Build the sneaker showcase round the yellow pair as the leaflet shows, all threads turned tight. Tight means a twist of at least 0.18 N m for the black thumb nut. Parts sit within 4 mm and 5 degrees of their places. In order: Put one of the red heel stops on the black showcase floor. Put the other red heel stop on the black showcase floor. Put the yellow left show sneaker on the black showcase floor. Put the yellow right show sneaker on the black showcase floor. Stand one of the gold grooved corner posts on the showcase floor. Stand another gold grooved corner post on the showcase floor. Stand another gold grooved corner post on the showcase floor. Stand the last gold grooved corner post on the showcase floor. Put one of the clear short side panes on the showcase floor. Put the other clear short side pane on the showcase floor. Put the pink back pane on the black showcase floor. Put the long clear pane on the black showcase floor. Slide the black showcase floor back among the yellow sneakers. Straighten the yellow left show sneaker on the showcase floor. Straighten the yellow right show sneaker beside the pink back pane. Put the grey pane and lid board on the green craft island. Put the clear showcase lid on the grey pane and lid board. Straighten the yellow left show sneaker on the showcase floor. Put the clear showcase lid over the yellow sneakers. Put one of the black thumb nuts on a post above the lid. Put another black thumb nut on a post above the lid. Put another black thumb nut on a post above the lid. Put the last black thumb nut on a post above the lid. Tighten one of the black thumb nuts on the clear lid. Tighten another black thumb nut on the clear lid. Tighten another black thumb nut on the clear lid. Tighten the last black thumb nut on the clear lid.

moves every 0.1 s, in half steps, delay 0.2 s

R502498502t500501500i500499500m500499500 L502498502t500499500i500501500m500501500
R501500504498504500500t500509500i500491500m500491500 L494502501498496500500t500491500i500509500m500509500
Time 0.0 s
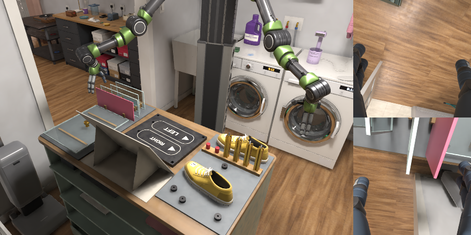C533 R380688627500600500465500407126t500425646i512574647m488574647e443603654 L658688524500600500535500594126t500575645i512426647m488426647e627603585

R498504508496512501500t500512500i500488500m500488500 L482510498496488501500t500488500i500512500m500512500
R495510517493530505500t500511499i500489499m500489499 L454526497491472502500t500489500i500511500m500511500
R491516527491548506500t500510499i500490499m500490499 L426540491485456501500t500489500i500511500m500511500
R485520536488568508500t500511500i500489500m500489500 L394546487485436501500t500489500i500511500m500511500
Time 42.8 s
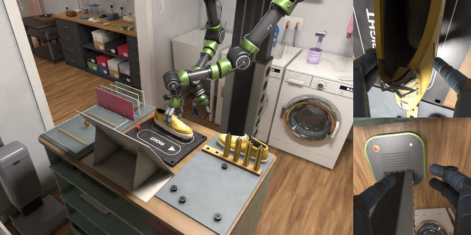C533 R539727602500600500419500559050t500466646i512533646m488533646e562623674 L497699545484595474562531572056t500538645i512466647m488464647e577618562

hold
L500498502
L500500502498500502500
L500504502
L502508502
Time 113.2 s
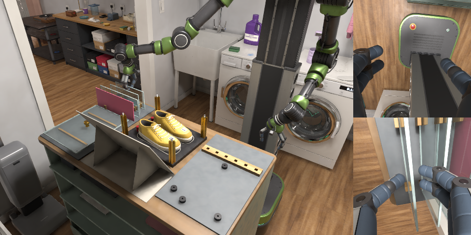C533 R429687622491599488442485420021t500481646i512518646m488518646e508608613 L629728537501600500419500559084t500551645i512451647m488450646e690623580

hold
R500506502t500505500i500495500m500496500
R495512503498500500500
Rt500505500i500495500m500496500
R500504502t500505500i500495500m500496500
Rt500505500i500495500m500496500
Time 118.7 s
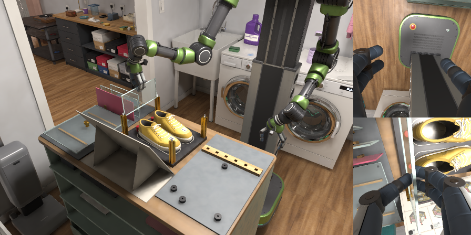C533 R453658561516598491575483436000t500493645i512508646m488508646e532622591 L629728537501600500419500559084t500551645i512451647m488450646e690622580

R504498503
hold
hold
hold
R502510502
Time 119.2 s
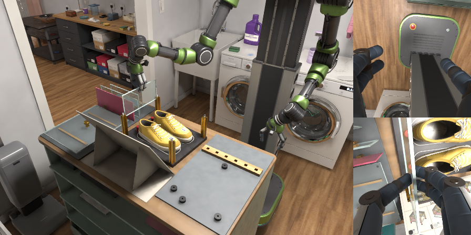C533 R454659562515598490575482437000t500493645i512508646m488508646e534623593 L629728537501600500419500559084t500551645i512451647m488450646e690622580

R502526502
R502552502
R502572500t500524486m500479488
R504586501
R504590501
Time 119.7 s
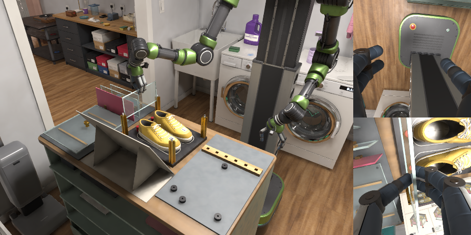C533 R454662562515598490575482437000t500493645i512508646m488508646e535624593 L629728537500600500419500559084t500551645i512451647m488450646e690622580

R502582500
R502570500
R502552500
R504536501
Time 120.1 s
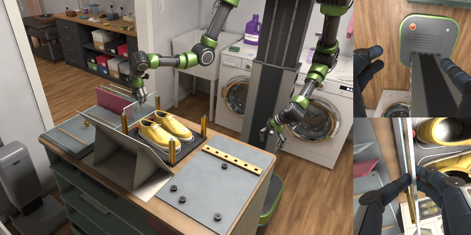C533 R454677562515598490575482437000t500493645i512508646m488508646e536625594 L629728537501600500419500559084t500551645i512451647m488450646e690622580

R504518501
hold
hold
Rt500519490i500483492m500484491
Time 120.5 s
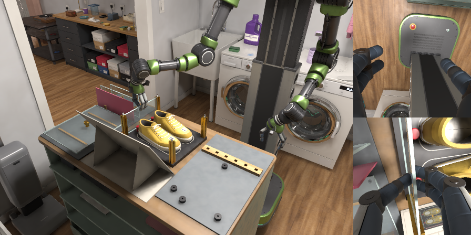C533 R454687562515598490575482437000t500493645i512508646m488508646e536625594 L629728537501600500419500559084t500551645i512451647m488450646e690622580

R502498502t500506498i500494498m500494498
Rt500499500i500501500m500501500
R502498502t500498500i500502500m500502500
R502498500t500497500i500503500m500503500
R502494500t500496500i500504500m500503500
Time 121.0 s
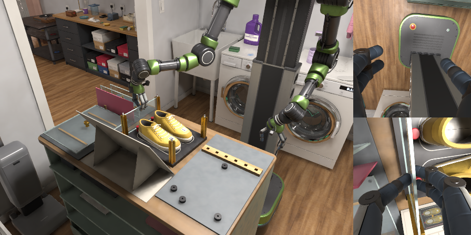C533 R454687562514598490575482437000t500492645i512509647m488509646e536625594 L629728537500600500419500559084t500551645i512451647m488450646e690623580

R502482500t500490500i500508500m500508500
R502466500
R504442503498502500500
R500426510498510500500t500498500
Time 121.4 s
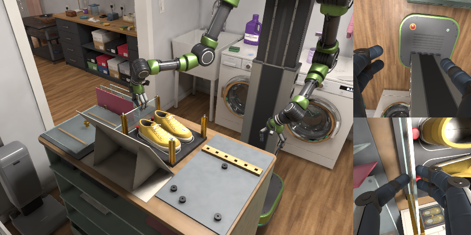C533 R454686562515598490575482437010t500486645i512514647m488513646e536625594 L629728537501600500419500559084t500551645i512451647m488450646e690623580

R487442536500534502500
R471470566502560502500
R456494589502582500500
R447502604502592500500
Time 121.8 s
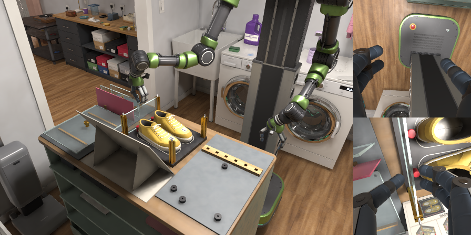C533 R453675564513598488571482432021t500481645i512518647m488518646e536625595 L629728537500600500419500559084t500551645i512451647m488450646e690622580

R444502609502596500500
R446502609502596502500
R452498598502588502500
R460494586502578502500
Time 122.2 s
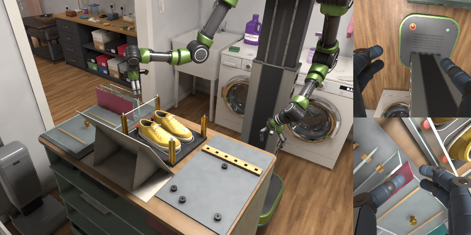C533 R445675578507598484533483407021t500481645i512518647m488518646e528621598 L629728537500600500419500559084t500551645i512451647m488450646e690623580

R473492562502558500500
R484494542502540500500
R494496521502522500500
R498496508
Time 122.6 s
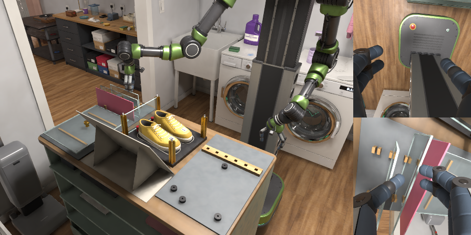C533 R436675596496599484478483404021t500481645i512518647m488518646e519617603 L629728537501600500419500559084t500551645i512451647m488450646e690623580

R502496500500502500500
hold
hold
B500499500
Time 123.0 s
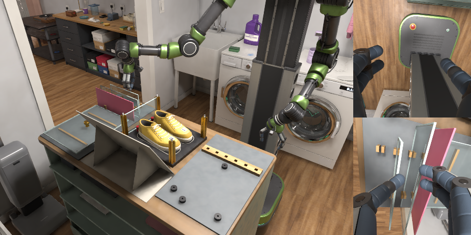C533 R434675599495599485468484407021t500481645i512518647m488518646e517616603 L629728537501600500419500559084t500551645i512451647m488450646e690623580

B500492500
B500480500
B500472501
B500475501
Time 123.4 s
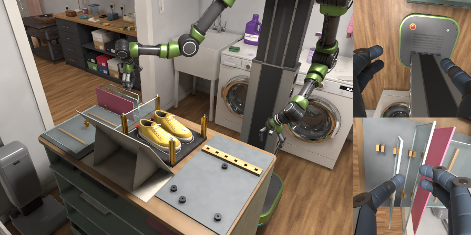C533 R433674599494599485469484406021t500481645i512518647m488518646e516615604 L628728538500600500419500559084t500551645i512451647m488450646e689623580

B500486500
hold
hold
hold
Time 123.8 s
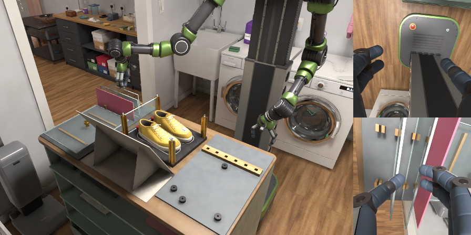C533 R424676606495599484469484406021t500481645i512518647m488518646e508615610 L619727544501600500419501559084t500551645i512451647m488450646e682623586

hold
hold
hold
hold
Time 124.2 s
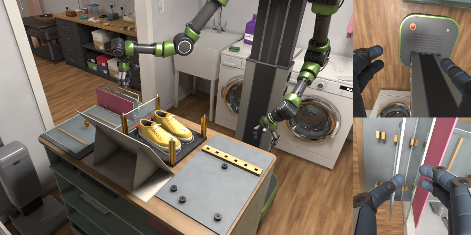C533 R427674604494599485469484406021t500481645i512518647m488518646e509616609 L622728542500600500419500558084t500551645i512451647m488450646e681623586

hold
hold
R509494498
hold
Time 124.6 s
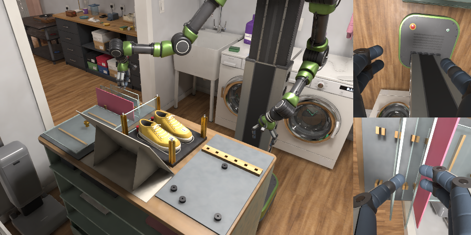C533 R425675605495599485469484406021t500481645i512518647m488518646e509615610 L620728544501600500419501559084t500551645i512451647m488450646e682623586

R502498502
R492506509500504500500
R484512519500508500500
R475514542500520502500
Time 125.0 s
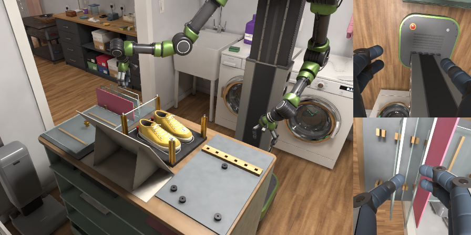C533 R426675605495599485469484406021t500481645i512518647m488518646e509616610 L621728543500600500419500559084t500551645i512451647m488450646e682623586

R472510560500534502500
R487504546500544500500
R508504520500546498500
R516526499
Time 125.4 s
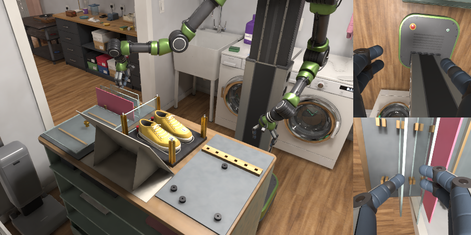C533 R421677612492599486455484412021t500481645i512518647m488518646e504612612 L621728543501600500419500559084t500551645i512451647m488450646e682623586

R511552496502510500500
R504558499
R502546500
R502526500
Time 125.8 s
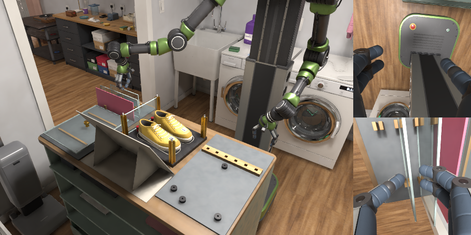C533 R422683613491599488442485420021t500481645i512518647m488518646e502611613 L621728543500600500419500559084t500551645i512451647m488450646e682623586

hold
hold
hold
R506496499t500503500i500496499m500498500
